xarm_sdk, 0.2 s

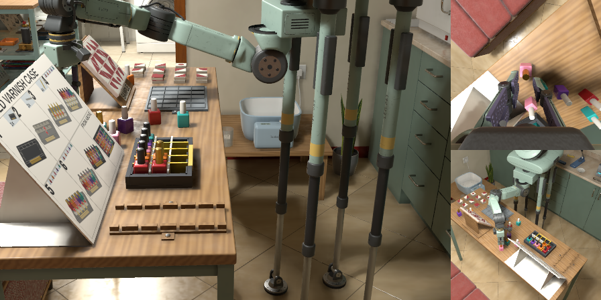R 819 179 112, -1 -1 -100, -75 -67 1, 27. Base. Camera 737 1594 562, -21 -89 -40, -97 23 1
arm.set_servo_cartesian([819.4, 179.1, 112.4, 179.5, 0.0, -48.3])
arm.set_gripper_position(192)
base.move(0.0, 0.0, 0.0)

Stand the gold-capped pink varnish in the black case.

arm.set_servo_cartesian([820.1, 178.7, 107.2, 179.6, -0.2, -48.2])
